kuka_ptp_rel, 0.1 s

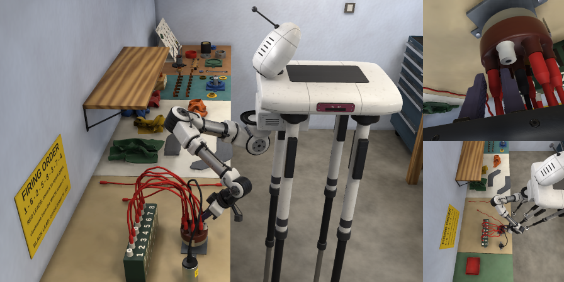R joints -16 115 -102 131 91 -103 163, 439 306 128, 60 -22 -77, 34 94 0, 20. Torso joints 667. Base. Camera 344 1630 1202, 4 -87 -49, -100 -5 0

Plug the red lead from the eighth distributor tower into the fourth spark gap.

PTP_REL {A1 -1.22, A2 0.24, A3 0.99, A4 -0.21, A5 1.54, A6 -0.83, A7 0.87}
GRIP(27.3)
